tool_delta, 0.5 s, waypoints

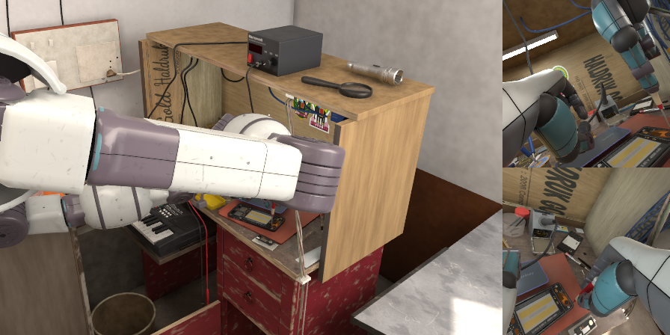R 82 729 1165, 5 100 6, 100 -6 5, 0, tips 22 44 153, 25 70 155, 9 56 79. L 43 761 1287, 70 65 27, -54 75 -39, 0, tips 24 -45 133, 27 -72 135, 9 -54 93. Base. Camera 1592, 1 47 88, 100 -3 0

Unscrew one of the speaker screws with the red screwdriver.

R499498501496496532500t502513496i502486495m500500500 L500500500500500500500t500500500i500500500m500500499 B500500500
